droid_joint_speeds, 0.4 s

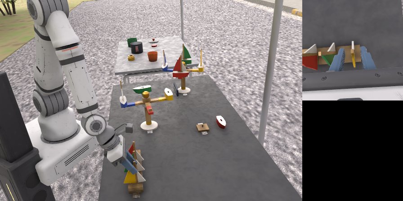R joints 102 22 145 107 22 25, 61 -381 109, 29 -38 -88, -79 -61 0, 34. Torso joints 533. Base. Camera -477 -873 737, 72 52 -46, 55 -83 -9

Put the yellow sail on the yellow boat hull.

[0.00, 0.22, -0.01, 0.45, 0.06, -0.49, 0.69, 0.000, 0.000, 0.000, 0.000]
